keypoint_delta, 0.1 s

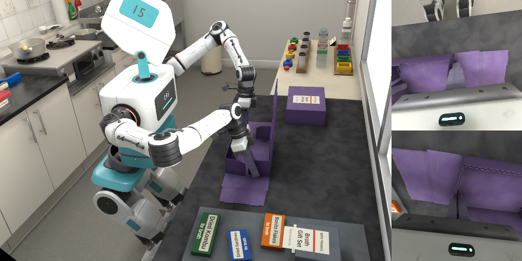R 150 814 1057, 32 95 -8, 26 0 97, 3. L 142 803 1311, -4 99 -13, 23 14 96, 0. Base. Camera 832, -4 51 86, 100 8 0

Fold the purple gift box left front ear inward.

R503516497494502496496502505 L482500466502501502500499493 B500500500
